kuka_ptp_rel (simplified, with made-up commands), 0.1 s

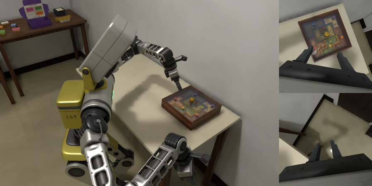R joints 61 75 -53 124 -111 88 56, 429 -330 147, 40 -8 -91, -20 -98 0, 33. L joints 93 56 -77 117 -103 90 59, 469 219 206, 42 -1 -91, -1 -100 0, 80. Torso joints 341. Base. Camera 208 -778 917, 3 79 -61, 100 -4 -1

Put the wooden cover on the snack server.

L: PTP_REL {A1 0.00, A2 0.46, A3 0.16, A4 0.90, A5 0.17, A6 0.18, A7 0.43}
